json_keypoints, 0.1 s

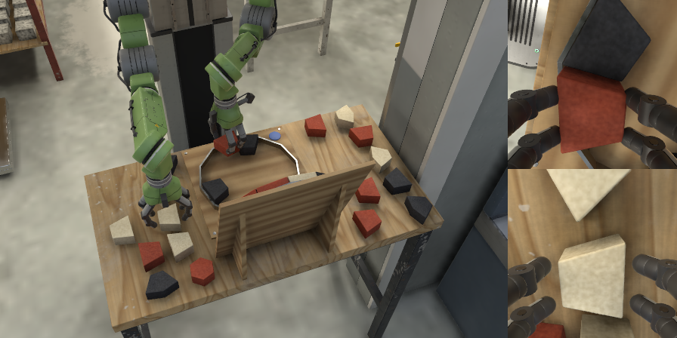R 562 -246 40, 0 0 -100, 7 100 0, 63, tips 18 -39 146, 18 39 146, -18 39 146, -18 -40 146. L 386 -25 64, 0 0 -100, 97 26 0, 47, tips 18 31 146, 18 -32 146, -18 -31 146, -18 31 146. Base. Camera 1368 -289 1161, -60 21 -77, 33 94 0
{"right": {"points": [562.5, -246.7, 159.5, 559.8, -287.7, 39.4, 565.1, -205.1, 39.6], "thumb": [18.4, -39.4, 146.3], "index": [18.4, 39.4, 146.3], "middle": [-18.4, 39.3, 146.4], "ring": [-18.4, -39.6, 146.3]}, "left": {"points": [385.6, -25.1, 184.3, 418.3, -16.3, 64.4, 353.9, -33.3, 64.1], "thumb": [18.4, 31.0, 146.2], "index": [18.4, -31.6, 146.1], "middle": [-18.4, -31.4, 146.0], "ring": [-18.4, 31.2, 145.8]}, "base": [0.0, 0.0, 0.000]}

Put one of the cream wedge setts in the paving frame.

{"right": {"points": [561.6, -246.8, 155.3, 559.3, -287.9, 35.2, 564.6, -205.2, 35.3], "thumb": [18.4, -39.6, 146.3], "index": [18.4, 40.0, 146.3], "middle": [-18.4, 39.9, 146.4], "ring": [-18.4, -40.3, 146.4]}, "left": {"points": [385.0, -25.1, 170.7, 410.8, -18.2, 50.9, 360.7, -31.5, 50.6], "thumb": [18.4, 9.9, 139.6], "index": [18.4, -1.5, 136.4], "middle": [-18.4, -1.5, 136.2], "ring": [-18.4, 2.1, 136.2]}}
